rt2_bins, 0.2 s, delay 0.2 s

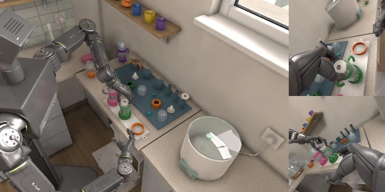R 416 53 90, -64 76 -14, 76 65 0, 76, tips 13 -5 104, 18 84 106, 3 84 106, -10 84 102, -23 82 89. L 414 250 126, 0 0 -100, -100 -1 0, 39, tips 14 -11 105, 20 -63 105, 5 -63 105, -9 -36 47, -18 -35 43. Base. Camera 516 -572 1028, 0 70 -72, 100 5 5

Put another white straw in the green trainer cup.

0 128 128 128 128 128 128 13 128 128 128 128 128 128 128 128 128 128 128 128 128 128 128 128 128 128 128 128 128 122 129 129 128 128 125 128 127 126 128 128 128 128 128 128 128 128 128 128
